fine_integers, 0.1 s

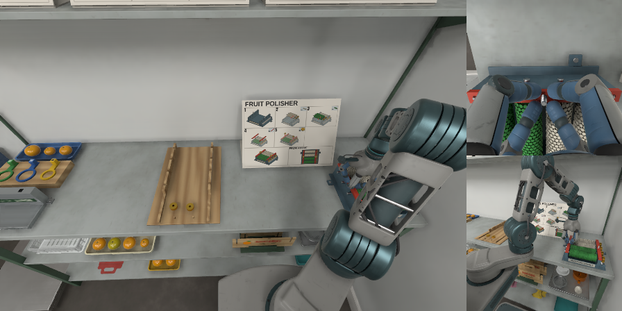R 445 -322 86, 1 0 -100, 69 -73 1, 17, tips 0 -19 156, 19 0 155, 0 17 155, -18 0 156. Base. Camera 19 159 719, 68 -4 -73, -5 -100 0
44538,-32213,8605,29162,11590,79,1700,0,-1869,15555,1918,0,15513,0,1731,15544,-1766,0,15556,0,0,0

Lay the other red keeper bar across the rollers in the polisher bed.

44545,-32223,8480,29176,11611,78,2034,0,-2320,15656,2269,0,15614,0,2232,15644,-2216,0,15656,0,-1,1
